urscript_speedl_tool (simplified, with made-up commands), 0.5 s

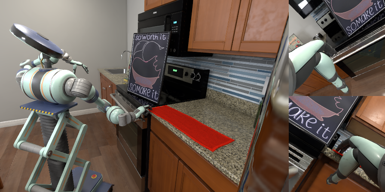R 34 499 1057, 63 58 51, 46 -81 36, 83, tips 15 -2 125, 23 96 125, 7 96 125, -10 40 66. L -563 273 1396, 14 99 9, -84 17 -52, 96, tips 15 12 123, 21 -106 124, 4 -106 125, -13 -107 122. Camera 1388, 1 32 95, 100 -3 0

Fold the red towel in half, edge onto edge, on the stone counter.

right: speedl(in_tool([0.001, 0.004, -0.002, -0.02, 0.02, -0.01]), a=5)
right: rq_move(60)
right: set_thumb([0.000, 0.006, -0.002])
right: set_index([0.000, -0.013, -0.002])
right: set_middle([0.000, -0.009, 0.000])
right: set_ring([0.000, 0.000, 0.000])
left: speedl(in_tool([0.000, 0.000, 0.000, 0.00, 0.00, 0.00]), a=5)
left: rq_move(0)
left: set_thumb([0.000, 0.000, 0.000])
left: set_index([0.000, 0.000, 0.000])
left: set_middle([0.000, 0.000, 0.000])
left: set_ring([0.000, 0.000, 0.000])
